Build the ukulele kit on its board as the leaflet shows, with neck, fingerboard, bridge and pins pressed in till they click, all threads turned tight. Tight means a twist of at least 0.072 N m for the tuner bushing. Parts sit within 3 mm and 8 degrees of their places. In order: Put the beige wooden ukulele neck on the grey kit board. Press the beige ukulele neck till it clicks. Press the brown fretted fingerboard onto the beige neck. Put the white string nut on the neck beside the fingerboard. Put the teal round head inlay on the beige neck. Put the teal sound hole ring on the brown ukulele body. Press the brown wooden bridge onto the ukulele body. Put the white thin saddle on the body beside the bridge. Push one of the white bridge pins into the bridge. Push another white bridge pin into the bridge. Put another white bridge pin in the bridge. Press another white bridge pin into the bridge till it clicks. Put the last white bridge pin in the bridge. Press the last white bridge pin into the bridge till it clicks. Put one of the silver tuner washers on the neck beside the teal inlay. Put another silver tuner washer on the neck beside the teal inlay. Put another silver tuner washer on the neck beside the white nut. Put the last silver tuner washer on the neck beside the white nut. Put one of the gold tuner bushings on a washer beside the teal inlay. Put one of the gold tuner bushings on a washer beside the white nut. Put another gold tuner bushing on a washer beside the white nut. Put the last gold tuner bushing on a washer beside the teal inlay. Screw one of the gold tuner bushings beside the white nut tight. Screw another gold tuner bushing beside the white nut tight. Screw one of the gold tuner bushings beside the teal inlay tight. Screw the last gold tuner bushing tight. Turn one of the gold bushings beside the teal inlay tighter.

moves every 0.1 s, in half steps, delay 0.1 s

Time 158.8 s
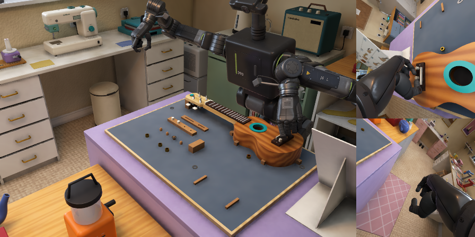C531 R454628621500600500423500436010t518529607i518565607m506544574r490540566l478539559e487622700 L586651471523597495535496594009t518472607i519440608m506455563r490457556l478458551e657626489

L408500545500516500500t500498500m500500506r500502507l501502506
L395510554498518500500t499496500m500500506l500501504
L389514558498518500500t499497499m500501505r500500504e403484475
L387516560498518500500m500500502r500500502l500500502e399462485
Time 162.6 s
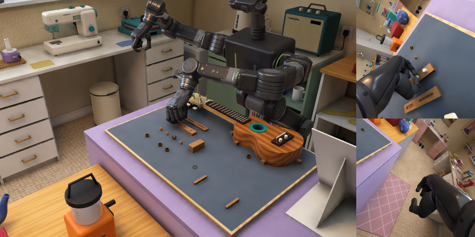C531 R454628621500600500423500436010t518529607i518565607m506544574r490540566l478539559e487622700 L497666518516597482577500564000t518465606i519444608m507456568r490460561l479460555e573617496

L500484496m500500497r500499497l500499498
L506476492500496500500m500499498
L517472483500492500500t500496498
L538472468500484500500
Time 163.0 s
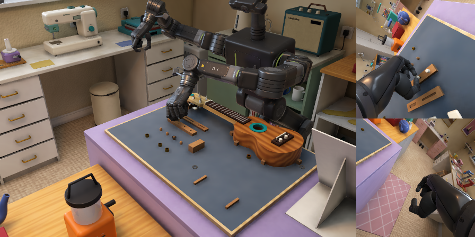C531 R454628621500600500423500436010t518529607i518565607m506544574r490540566l478539559e487622700 L498662517516597482576500565001t518465606i519444608m507456565r490459558l478459553e574615496

L562476453500474500500
L583480436500464500500i501504498r500499500e564478467
L596480427502460498500t501495498i501505498m500500499r500499499l500499499e576464468
L604480420502456498500t501494498e593444471
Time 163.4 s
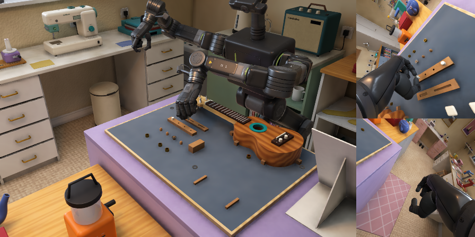C531 R454628621500600500423500436010t518529607i518565607m506544574r490540566l478539559e487622700 L511657508518597485563500578001t518465606i519444608m507455565r490458558l478459553e586612490

L606480418502456498500t501493497i501506497r500499499e597438479
Re511502511 L604480420500456498500i501507496m500500499l500500499e599438487
L606480420500456498500t501492496i501508496r500499499e602438495
L606484420502456498500e600456497
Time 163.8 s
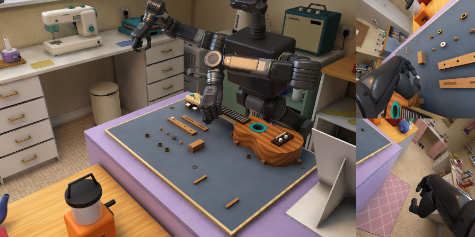C531 R454628621500600500423500436010t518529607i518565607m506544574r490540566l478539559e487622700 L532652494522597491537500593000t518465606i519444608m507455564r490457557l478458551e604601487

L604480420502454498500t501491496e604464499
L610480424500454498500t501492496i502507496e600482499
L615480432500454498500i502508496e604482505
L619482446500456498500t501491496i502508495e604494507
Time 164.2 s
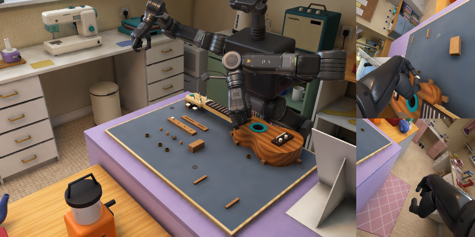C531 R454628621500600500423500436010t518529607i518565607m506544574r490540566l478539559e487622700 L551648481524597498512499599000t518465607i519444608m507455563r490457556l478458551e617597487

L622482460502458500500e609506508
L621486474500460500500e607522508
L613490484500462498500e599516515
L596504491500470498500e587512519
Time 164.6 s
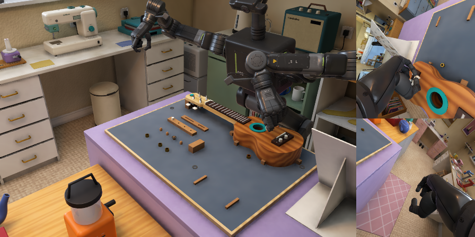C531 R454628621500600500423500436010t518529607i518565607m506544574r490540566l478539559e487622700 L578644473522597506480499598000t517465607i520444608m507455563r490457556l478458551e640599488

L574516492502478498500e571508520
L542528494502486498500
L516530495t502492496m500500499
L500522496t502495497i500505497
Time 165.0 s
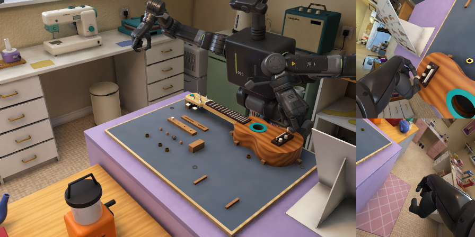C531 R454628621500600500423500436010t518529607i518565607m506544574r490540566l478539559e487622700 L590646473522597510467498594000t517465607i520444608m507455563r490457556l478458551e648600490

Lt501496498i499504498m500500501
Li500504498r500500501l501500501
L500502498m500500502
Lr500501501
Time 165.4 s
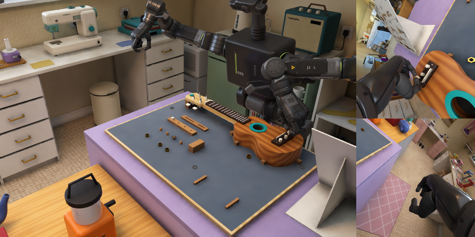C531 R454628621500600500423500436010t518529607i518565607m506544574r490540566l478539559e487622700 L590649473522597510466498594000t518465607i519444609m507455564r490457557l478459551e648601490

hold
hold
L498504496498500500500
L496506498496502502500
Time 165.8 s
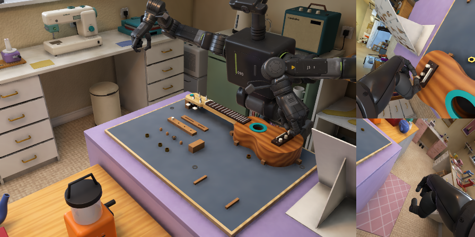C531 R454628621500600500423500436010t518529607i518565607m506544574r490540566l478539559e487622700 L591649473522597509466499594000t518465607i519444609m507455565r490458557l479459552e648601490

L496508498e518520499
L498508498
L500510498
hold
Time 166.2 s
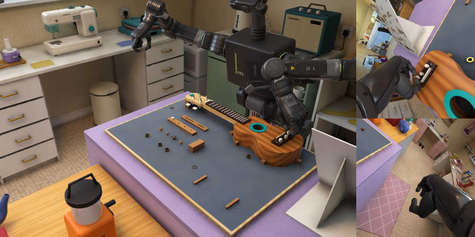C531 R454628621500600500423500436010t518529607i518565607m506544574r490540566l478539559e487622700 L590650473521597508467500594000t518465607i519444609m507455565r490458557l479459552e648602489

L502506496
L502506496
hold
L498506496
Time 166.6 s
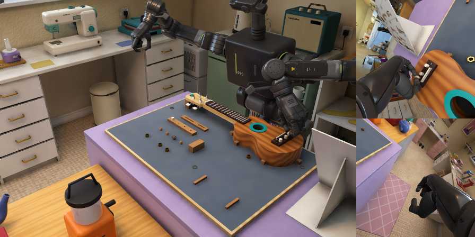C531 R454628621500600500423500436010t518529607i518565607m506544574r490540566l478539559e487622700 L591650473521597508467500594000t518465607i519444609m507455565r490458557l479459552e649603489

L498508496
hold
Li501505497
Lt501495498
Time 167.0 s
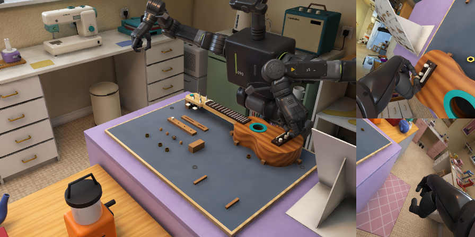C531 R454628621500600500423500436010t518529607i518565607m506544574r490540566l478539559e487622700 L590651473521597508467500594000t518465607i519444608m507455565r490458557l479459552e648603489

Lt501494497i501506496m500500499r499499499
Lt501493497i501507496l500500499
Lt501492497
L498506498t502490495i502510494
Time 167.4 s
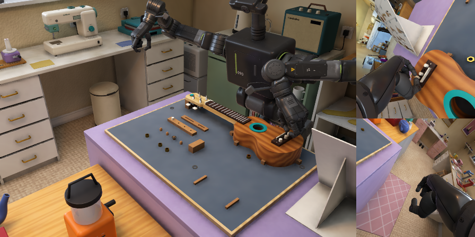C531 R454628621500600500423500436010t518529607i518565607m506544574r490540566l478539559e487622700 L590651473521597508467500594000t518465606i519444608m507455564r490457557l478458551e648603489

L498510498t502485492i503514491
L498514496t502484491i502515490
L500516496i502515490m500500499
L500518496t503484491r500500499
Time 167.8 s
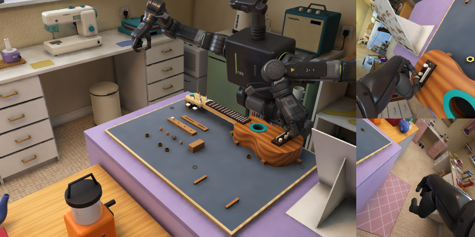C531 R454628622500600500423500436010t518529607i518565607m506544574r490540566l478539559e487622700 L590651473521597507467500594000t517465606i519444608m507455563r490457557l478459551e648603489

L500520498
L500522498
L500524498e516526497
L500526498
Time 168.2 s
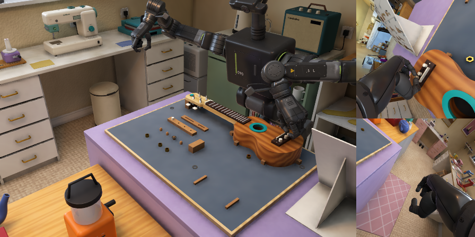C531 R454628622500600500423500436010t518529607i518565607m506544574r490540566l478539559e486622700 L590652473521598507467500594000t517465606i519444608m507455563r490457556l478459551e648604489

L498504494500500500500e516504505
L500504496
L500504496500500498500
R500500498
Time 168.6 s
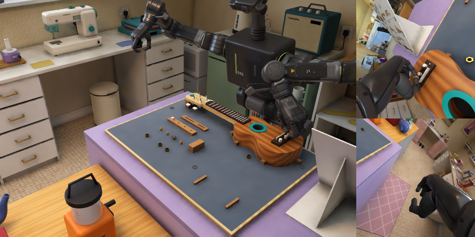C531 R454628621500600500423500436010t518529607i518565607m506544574r490540566l478539559e486622699 L590652473520598507467500594000t517465606i519444608m507455563r490457556l478459551e649604489

hold
hold
hold
L500504498
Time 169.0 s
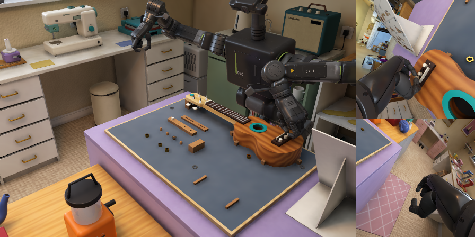C531 R454628621500600500423500436010t518529607i518565607m506544574r490540566l478539559e487622700 L590652473521598507467500594000t517465606i519444608m507455563r490457556l478459551e648604489

L500502498
L500500498
Lt501486492i503514491
Lt500490495i502510495
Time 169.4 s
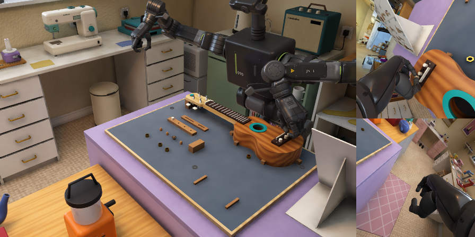C531 R454628621500600500423500436010t518529607i518565607m506544574r490540566l478539559e487622700 L590652473521597507467500594000t518465606i519444608m507455563r490457556l478459551e648604489

Lt500492495i502508495
Lt501490494i502510494
Lt500491495i501508495
hold
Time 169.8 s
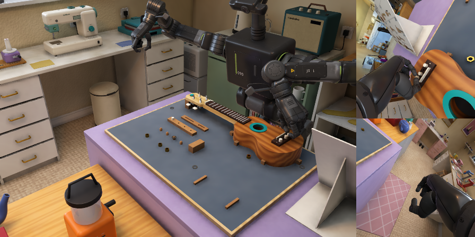C531 R454628621500600500423500436010t518529607i518565607m506544574r490540566l478539559e487622700 L590652473521597507467500594000t517465606i518444609m507455563r490457556l478459551e648604489

Lt501490494i502510494
Lt501488493i502511493
Lt501494497i501506497
Lt500501500i498500500
Li496499500
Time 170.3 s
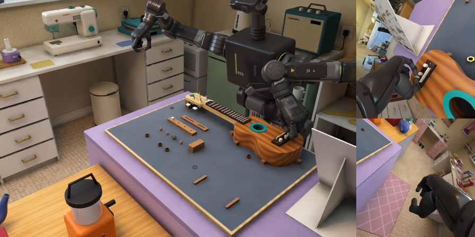C531 R454628621500600500423500436010t518529607i518565607m506544574r490540566l478539559e487622700 L590651473521598507467500594000t516465606i521445609m507455563r490457556l478459551e648604489

Lt501502500i499498500
Lt500503500i499497500
Lt500503500i499496500
Lt500501500i499496499m500501504r500501502l500501502
